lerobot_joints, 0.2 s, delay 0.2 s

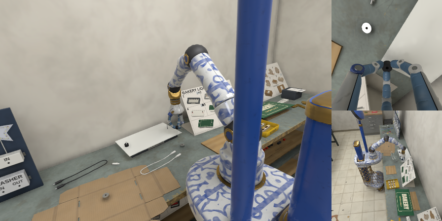R joints 8 44 -3 85 3 51 -17, 587 -93 86, 1 0 -100, 100 8 1, 18, tips 0 -17 146, 16 9 146, -14 8 146. Torso joints 585. Base. Camera -274 453 594, 82 -45 -36, -52 -85 -10
{"j1.pos": 7.9, "j2.pos": 43.9, "j3.pos": -3.1, "j4.pos": 85.2, "j5.pos": 2.8, "j6.pos": 50.7, "j7.pos": -16.5, "grip.pos": 12, "thumb_x.pos": 0.0, "thumb_y.pos": -16.7, "thumb_z.pos": 146.0, "index_x.pos": 15.9, "index_y.pos": 8.9, "index_z.pos": 145.9, "middle_x.pos": -13.7, "middle_y.pos": 7.7, "middle_z.pos": 146.0, "t1.pos": 585.3, "forward.pos": 0.0, "left.pos": 0.0, "turn_left.pos": 0.0}

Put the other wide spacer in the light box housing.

{"j1.pos": 6.5, "j2.pos": 55.7, "j3.pos": -1.0, "j4.pos": 57.4, "j5.pos": 0.9, "j6.pos": 66.3, "j7.pos": -20.4, "grip.pos": 2, "thumb_x.pos": 0.0, "thumb_y.pos": -9.6, "thumb_z.pos": 142.7, "index_x.pos": 5.5, "index_y.pos": 2.6, "index_z.pos": 140.7, "middle_x.pos": -3.9, "middle_y.pos": 1.8, "middle_z.pos": 141.0, "t1.pos": 585.4, "forward.pos": 0.0, "left.pos": 0.0, "turn_left.pos": 0.0}
